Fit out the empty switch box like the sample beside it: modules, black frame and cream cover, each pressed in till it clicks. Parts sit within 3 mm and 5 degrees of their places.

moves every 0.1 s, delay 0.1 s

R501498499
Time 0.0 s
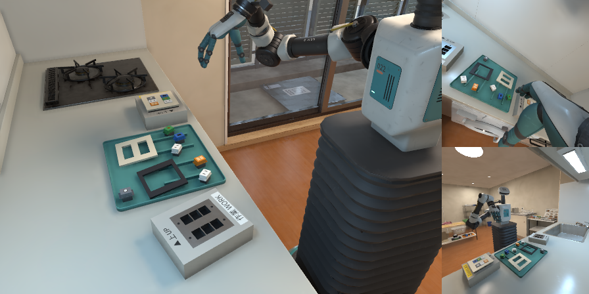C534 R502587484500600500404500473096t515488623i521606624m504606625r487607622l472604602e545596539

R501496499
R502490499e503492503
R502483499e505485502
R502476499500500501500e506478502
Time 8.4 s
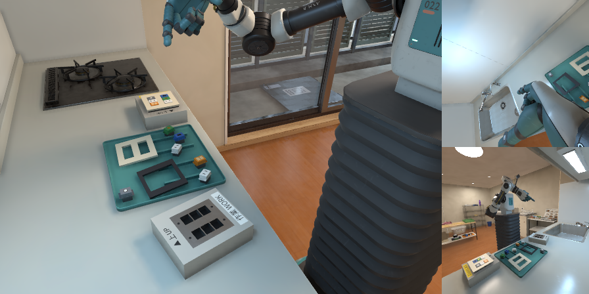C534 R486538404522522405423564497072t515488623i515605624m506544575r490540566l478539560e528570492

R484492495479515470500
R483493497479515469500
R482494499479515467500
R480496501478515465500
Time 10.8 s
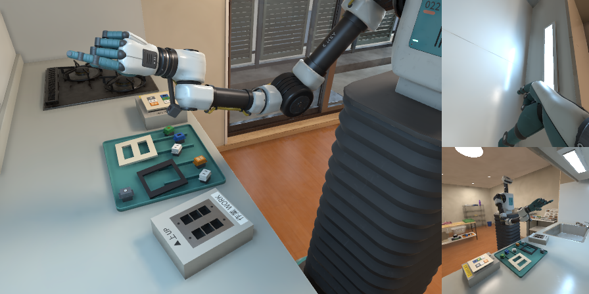C534 R433558408400493504500454411072t515488623i515605624m506544575r490540566l478539560e548599455

R483521520509523489500
R487523519508520487500
R490526517505517485500
R491529515498515482500
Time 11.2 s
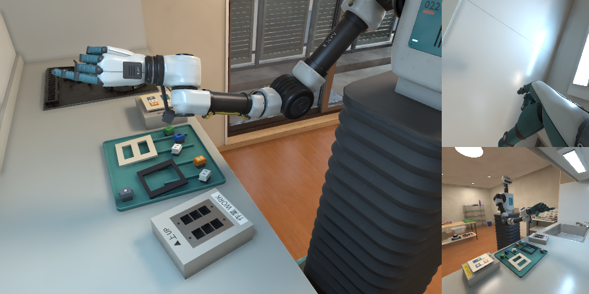C534 R425569417407506535465467412072t515488623i515605624m506544575r490540566l478539560e547598449

R493533512490513479500
R495536507483511478500
R499538502479510477500
R502537498478510477500
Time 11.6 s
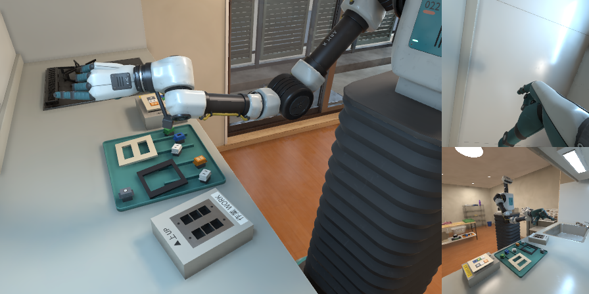C534 R422584423420536548441471424072t515488623i515605624m506544575r490540566l478539560e544595444

R506534494480509478500
R508532491482508479500
R511529490484507480500
R512525489486507481500
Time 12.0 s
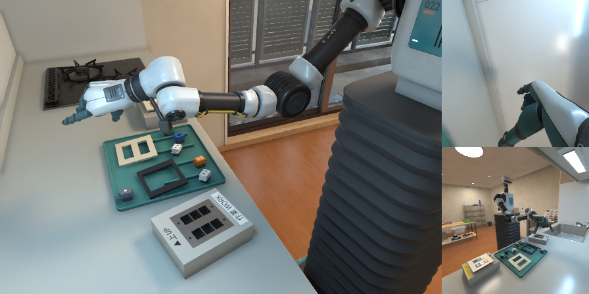C534 R424601421443571542423473441072t515488623i515605624m506544575r490540566l478539560e541591440

R513522488487506482500
R514519488488506484500
R514516488490505485500
R514513489492504487500
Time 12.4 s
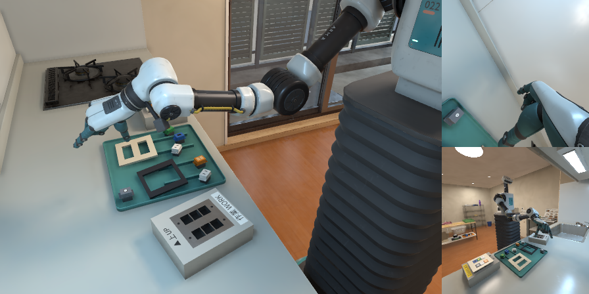C534 R429612416467589530413484453072t515488623i515605624m506544575r490540566l478539560e539588437

R513510490493503488500
R512508491494503490500
R510505492495503492500
R509505494496502493500
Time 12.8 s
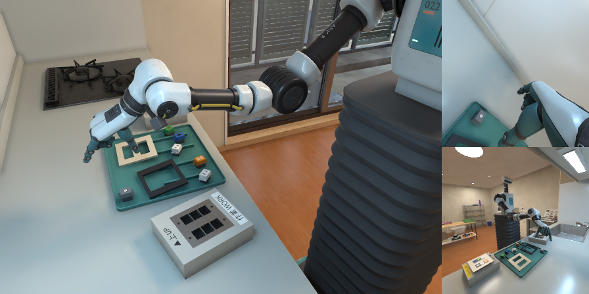C534 R435618411485596522409495459072t515488623i515605624m506544575r490540566l478539560e538586436

R506502495497501495500
R504500497
hold
R502498500500500500500
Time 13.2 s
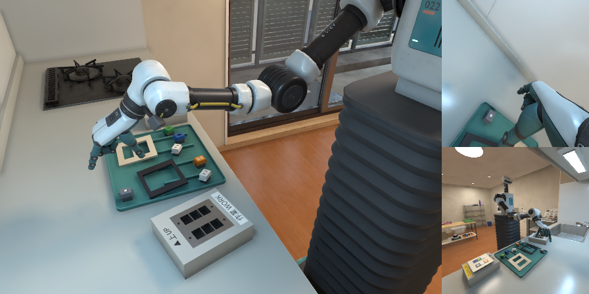C534 R437620409492598518408500461072t515488623i515605624m506544575r490540566l478539560e537585435

R502498500
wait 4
R502497499
R503496499
hold
hold
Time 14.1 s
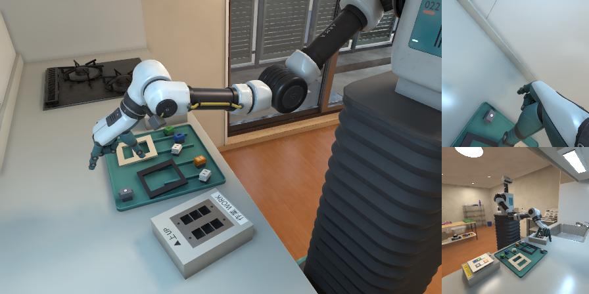C534 R438620409492598518408500461072t515488623i515605624m506544575r490540566l478539560e538585435

hold
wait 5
R502505500t500509502i500485502
R502514500t500512502i500483502
R502525500t500512501i500485501
